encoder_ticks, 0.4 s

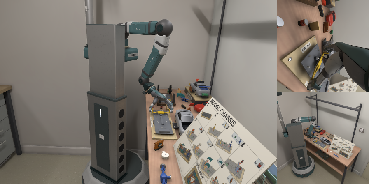R joints 95 78 129 -78 -51, 14 -368 42, -50 -34 -80, 56 -83 0, 96, tips 17 -24 117, 22 113 120, 4 113 123. Torso joints 835. Base. Camera -995 -850 539, 79 52 -32, 56 -83 3
3124,2939,3514,1165,1465,96,17,-24,117,22,113,120,4,113,123,835,0,0,2048

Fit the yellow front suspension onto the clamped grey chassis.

3124,2946,3509,1163,1465,96,13,-18,119,21,95,125,5,100,125,835,0,0,2048
